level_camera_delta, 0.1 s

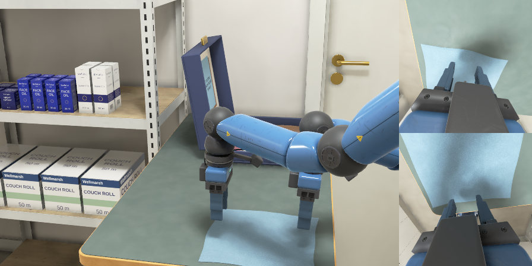R 235 593 1064, -8 100 -4, 23 5 97, 50. L 36 593 1115, -2 100 0, 23 1 97, 50. Base. Camera 661, -1 33 94, 100 2 0

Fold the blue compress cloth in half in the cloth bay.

R500516501502500495500 L501516501500499499500 B500500500
